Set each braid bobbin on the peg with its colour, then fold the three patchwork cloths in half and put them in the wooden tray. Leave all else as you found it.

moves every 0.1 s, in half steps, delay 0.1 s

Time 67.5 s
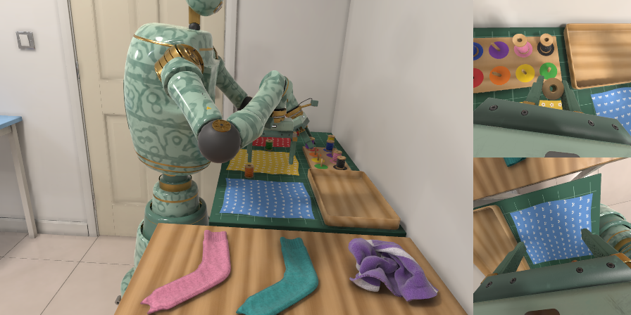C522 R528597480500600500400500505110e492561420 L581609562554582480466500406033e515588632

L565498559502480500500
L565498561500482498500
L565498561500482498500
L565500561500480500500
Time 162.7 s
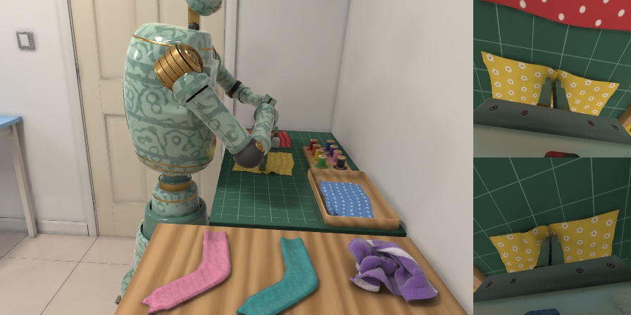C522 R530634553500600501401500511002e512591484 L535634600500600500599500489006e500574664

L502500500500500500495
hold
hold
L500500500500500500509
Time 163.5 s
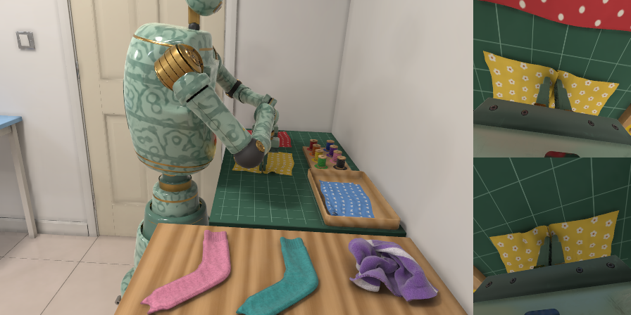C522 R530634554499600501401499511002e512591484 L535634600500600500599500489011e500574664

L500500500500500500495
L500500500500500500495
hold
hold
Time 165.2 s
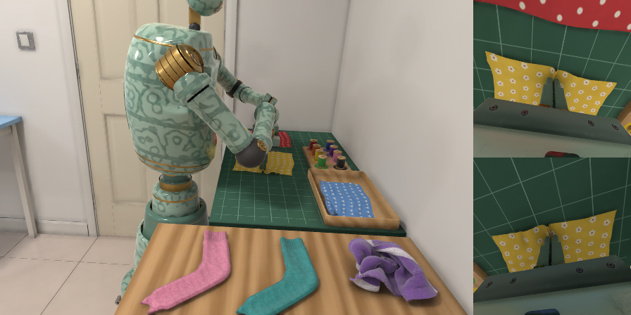C522 R530632553500600501401500511002e514590483 L536632601500600500599500489002e500573664

R500442500 L500444500
R500438500 L500440500
R498440500e534458500 L500440498
R500440496e532456498 L500440494
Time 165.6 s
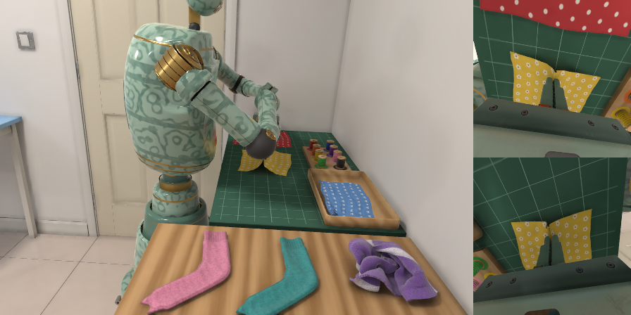C522 R530620553500600500401500511002e521582483 L536620601500600501599500489002e504567666

R502440492e534452494 L502442490
R507442486e533450488 L507444486
R507444480e529450483 L509446482
R509448476e523452477 L509450476
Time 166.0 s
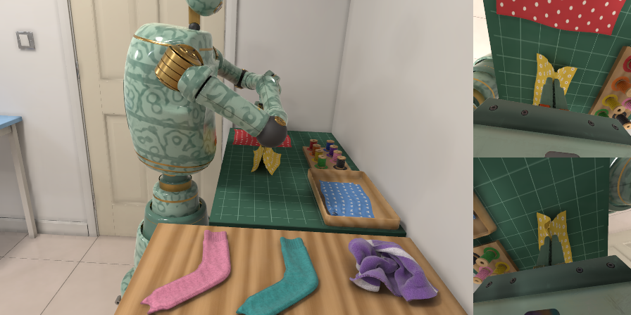C522 R531608552500600500401500511002e528572482 L537608599500600501599500489002e509561665

R509452470e519456473 L509452470
R512458465498498500500e514462467 L512458465500498498500
R514466459498498498500 L514468459
R516476453498500494500 L514476453498500496500
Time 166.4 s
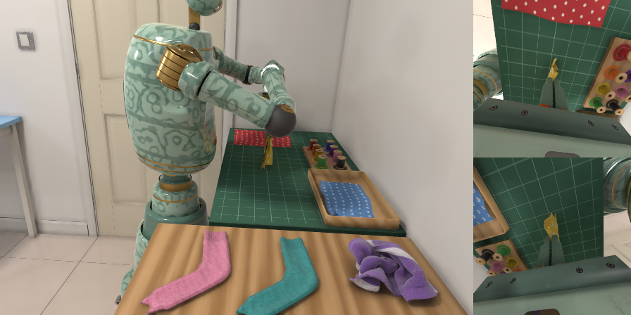C522 R533598546500600500401500511002e532563476 L539598593500600501599500489002e518556661

R519484447500500494500 L515484447498500494500
R519488443500498494500 L517490445498498492500
R519492441498498492500 L517492443498498492500
R519494441498498492500 L515492441498498492500e535504446
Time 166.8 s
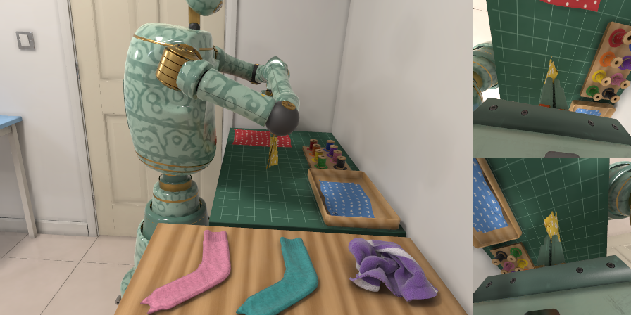C522 R537594535504600500401504510002e531559466 L542594582504600500599496490002e527554652

R517494443498498492500e483490445 L515494441498498492500e533504444
R517494441498498492500 L515494441498498492500e531502443
R519492441498498492500 L517494443498498492500e529498445
R519492441498500494500 L517492441498498492500e527498443
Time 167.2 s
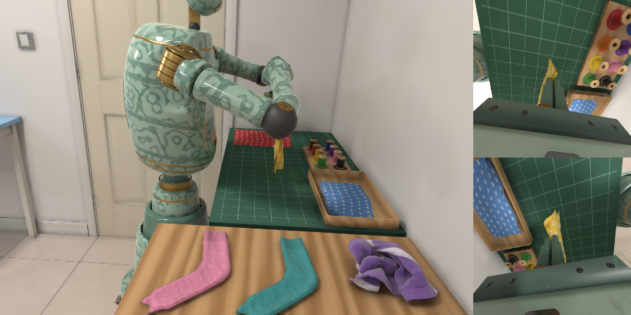C522 R541592523510599499401510509002e528558454 L546593570509600500599491491002e534554640

R519492441498500494500 L515492441498498492500e523496443
R519492441498498492500 L515492441500500492500e521496443
R517494443498498492500 L515494443500500492500
R517494443498498492500 L515494443498498492500
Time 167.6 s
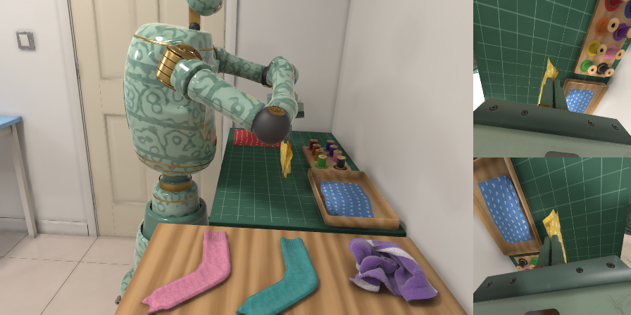C522 R545591510515599499401515508002e521558444 L549592557515599500599485492002e539553628

R519494441498498492500 L517492443498498492500
R519492441498498492500 L517492443498498492500
R519492441498500492500 L515492441498498492500e507502442
R517492443498500492500 L515494443498498492500
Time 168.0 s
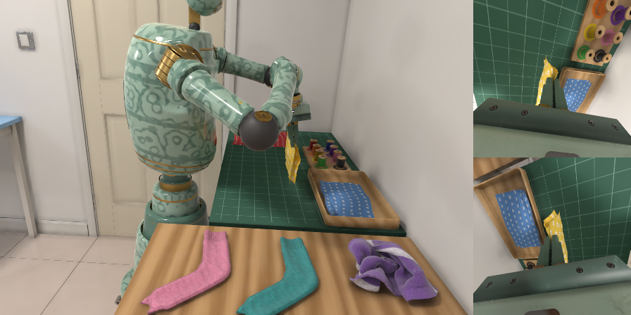C522 R549590498520598499402520506002e514559435 L553590545520598500598480494002e542552616

R517492443498498492500e459514472 L515494443498500492500
R517494449498498494500 L513492449498500492500
R514496457498500494500 L510494456498500492500
R510496468 L510496468
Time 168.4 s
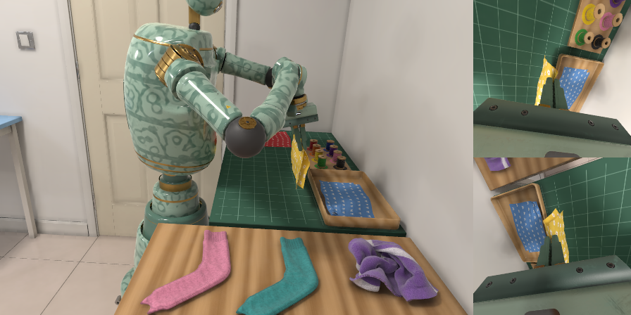C522 R553588486525597498403525505002e506561429 L556589533525597500597475494002e543552604

R507496478 L505496478
R502498490500500498500 L502496490
R500498498 L500498498500498498500
hold
